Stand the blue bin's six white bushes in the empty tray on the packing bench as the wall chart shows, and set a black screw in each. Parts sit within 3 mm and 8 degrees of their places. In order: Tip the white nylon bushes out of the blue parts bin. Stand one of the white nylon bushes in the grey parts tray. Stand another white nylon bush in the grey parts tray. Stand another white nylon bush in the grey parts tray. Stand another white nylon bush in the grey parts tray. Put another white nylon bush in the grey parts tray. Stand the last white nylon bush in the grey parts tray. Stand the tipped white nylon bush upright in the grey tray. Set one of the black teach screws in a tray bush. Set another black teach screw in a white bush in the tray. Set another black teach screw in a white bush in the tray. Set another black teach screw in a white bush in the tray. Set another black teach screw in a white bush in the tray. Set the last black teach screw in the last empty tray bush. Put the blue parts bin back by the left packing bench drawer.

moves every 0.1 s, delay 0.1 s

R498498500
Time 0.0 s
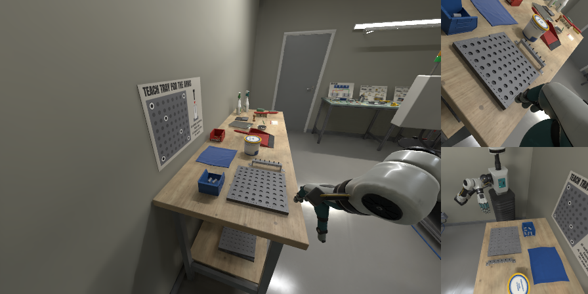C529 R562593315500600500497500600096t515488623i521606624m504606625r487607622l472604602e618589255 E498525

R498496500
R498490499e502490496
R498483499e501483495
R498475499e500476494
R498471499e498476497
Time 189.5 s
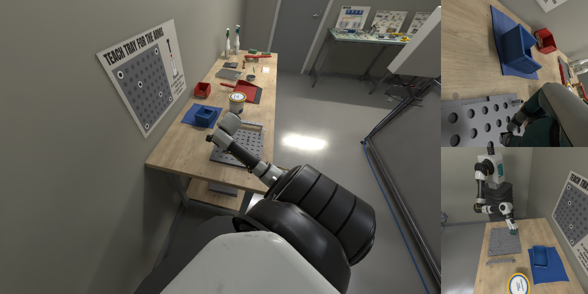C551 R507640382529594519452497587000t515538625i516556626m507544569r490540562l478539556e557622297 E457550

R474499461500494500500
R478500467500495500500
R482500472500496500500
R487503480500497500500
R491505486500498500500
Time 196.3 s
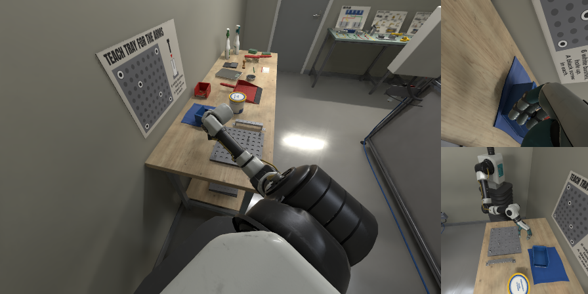C551 R490638403524585546411501546039t515519624i521572625m504574625r488573621l472575610e542621306 E457550

R496494554507486498500t500504500i500499500m500499500
R497494548507488498500t500501500
R497495542507490498500t500504500i500497500
R497496536507492499500t500501500i501500500m500499500
R496498531506493499500i500501500
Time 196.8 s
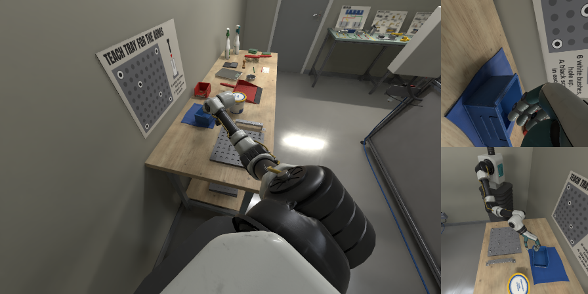C551 R488636429516579560403501526034t515522625i521570625m504572625r488572621l472574610e530608322 E457550

R497502523505495500500i500501500
R497506514503497500500
R499506506
R499501501501499500500
hold
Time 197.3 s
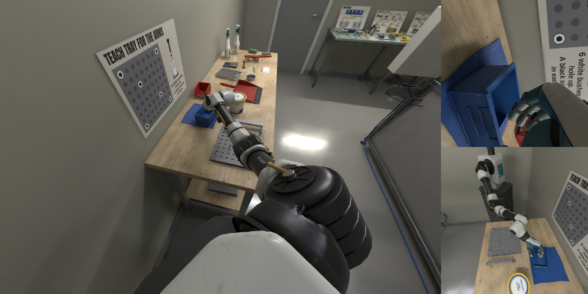C551 R487638437513576564402500521034t515522625i521571625m504572625r488572621l472574610e525602326 E457550

hold
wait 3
R501497498
R501497497
hold
hold
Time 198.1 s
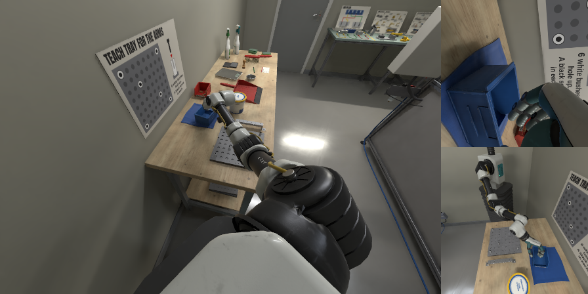C551 R488638437513576564402500520034t515522625i521571625m504572625r488572621l472574610e526603326 E457550

hold
R501504495
R503511493
R503518493500500499500
R501518496
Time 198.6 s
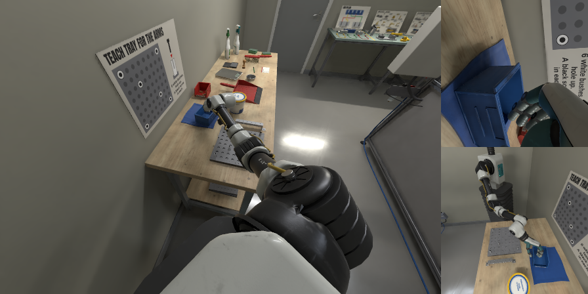C551 R488641436513576564402500520034t515522625i521571625m504572625r488572621l472574610e527604325 E457550

R499515498
R499509498
R500503498
hold
hold
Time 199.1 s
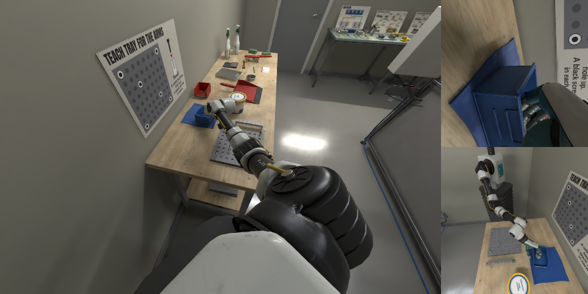C551 R488647435514576564402500520034t515522625i521571625m504572625r488572621l472574610e526605324 E457550

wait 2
Rt500505500i500495500m500495500r500496500l500496500
hold
Rt500505500i500495500m500495500r500495500l500495500
Rt500505500i500495500m500495500r500496500l500495500
Rt500505500i500495500m500495500r500496500l501494500
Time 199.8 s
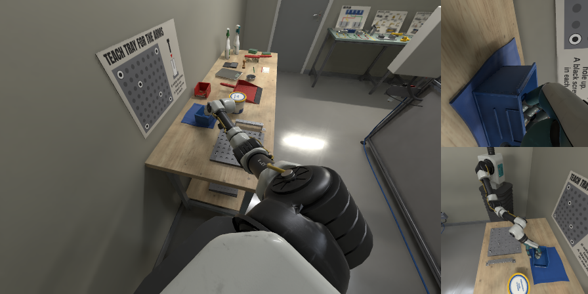C551 R488647435514576564402500520024t515527625i521566625m504566625r488567621l472570610e526605324 E457550

Ri500495500m500495500r500496500l501494500
Rt500504500i500495500m500495500r500496500l500494500
Rt500505500i500495500m500495500r500496500l500494500
Ri500495500m500495500r500496500l500494500
Rt500505500i500494500m500495500r500496500l500494500
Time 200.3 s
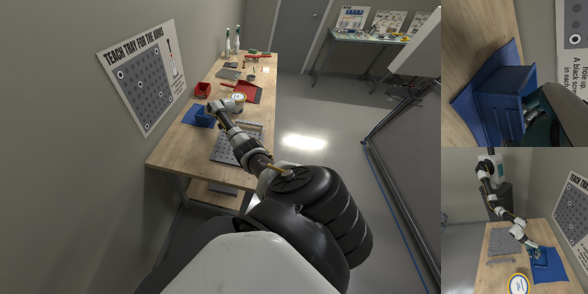C551 R488647435514576564402500520009t515534625i521558626m504558625r488561621l472560610e526605324 E457550

Rt500505500i500494500m500495500r500495500l500494500
Rt500505500i500494500m500495500r500495500
Rt500502500i500498499m500498500r500494500l500496499
Rt501514494i499491496m500498498r500492500l500496499
Rt503528487i498484492m500495496
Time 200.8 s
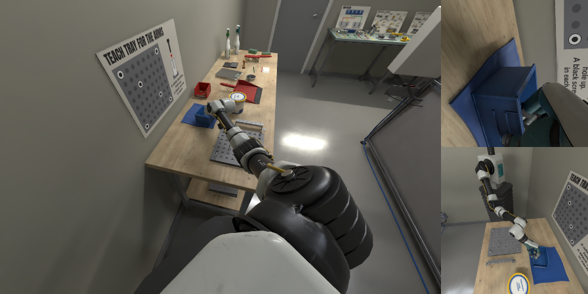C551 R488647435514576564402500520001t515537625i521554627m504552625r488554622l472553609e526605324 E457550

Rt505538479i498482490m500492495
Rt505536480r501494497
Rt505535481i499478489m501491496r501494497l500499500
Rt504533482
Ri497477489
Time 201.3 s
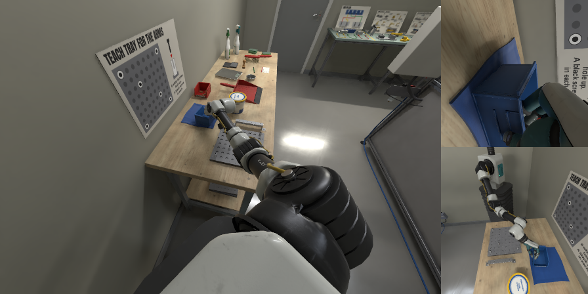C551 R488647435514576564402500520000t516541623i522554626m503552624r487549622l472550609e526605324 E457550

hold
R500496498
R500489497
R499482495
R497479484501498499500
